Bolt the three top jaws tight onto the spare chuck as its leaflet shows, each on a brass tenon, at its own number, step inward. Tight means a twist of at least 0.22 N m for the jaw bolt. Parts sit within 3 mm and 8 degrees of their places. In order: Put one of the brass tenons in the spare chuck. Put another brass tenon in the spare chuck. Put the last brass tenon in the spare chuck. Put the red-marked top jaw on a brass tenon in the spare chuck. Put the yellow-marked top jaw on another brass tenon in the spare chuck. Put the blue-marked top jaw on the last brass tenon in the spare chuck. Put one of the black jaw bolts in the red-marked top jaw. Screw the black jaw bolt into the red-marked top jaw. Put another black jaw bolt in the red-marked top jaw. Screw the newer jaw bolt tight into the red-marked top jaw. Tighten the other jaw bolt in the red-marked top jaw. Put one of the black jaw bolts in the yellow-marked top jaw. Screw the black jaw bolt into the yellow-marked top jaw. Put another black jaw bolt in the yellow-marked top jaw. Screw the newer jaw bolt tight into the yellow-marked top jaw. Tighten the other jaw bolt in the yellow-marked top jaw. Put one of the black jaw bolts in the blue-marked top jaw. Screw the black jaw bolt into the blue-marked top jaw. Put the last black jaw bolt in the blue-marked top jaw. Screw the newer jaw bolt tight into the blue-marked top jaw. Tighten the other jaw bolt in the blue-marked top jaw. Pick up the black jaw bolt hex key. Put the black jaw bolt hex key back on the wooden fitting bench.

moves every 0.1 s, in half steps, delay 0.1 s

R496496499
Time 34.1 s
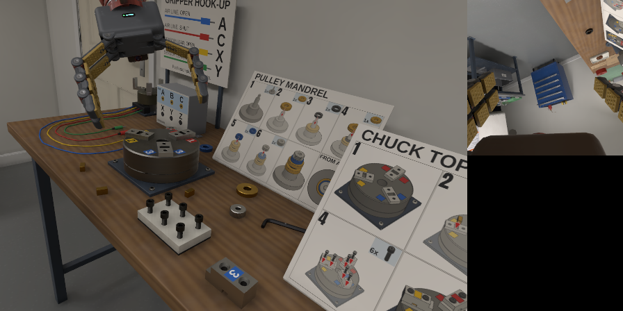C524 R475531351538562431592478531132e409395376

R493492504505504497500
R487486513512508495460
R472486530525518492460
R455494551538528487460
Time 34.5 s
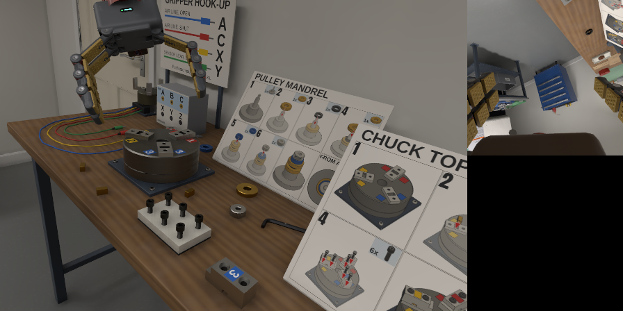C524 R474530353536565433593474526131e406393375

R444502569547538485460
R436508579553546486460
R434512585554552488460
R432512584554554490460
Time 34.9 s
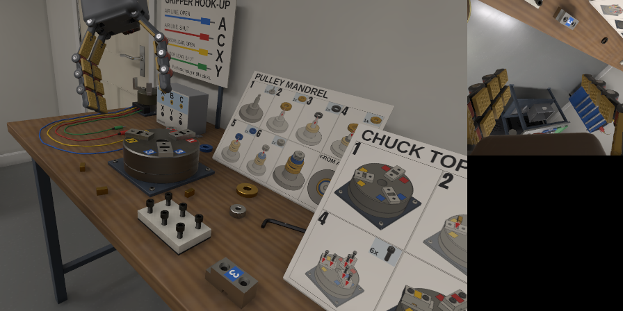C524 R461531369527582450591461486100e396387372

R432512584551556494460
R432512584549558500460
R435512583548560505460
R436510579543558508466
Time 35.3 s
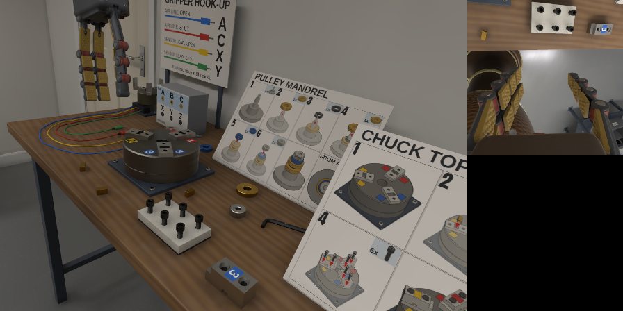C524 R447534387514595474573472438064e388384369

R444512571537552509500
R455514557531544509500
R468516538522532510500
R481516520517522508500
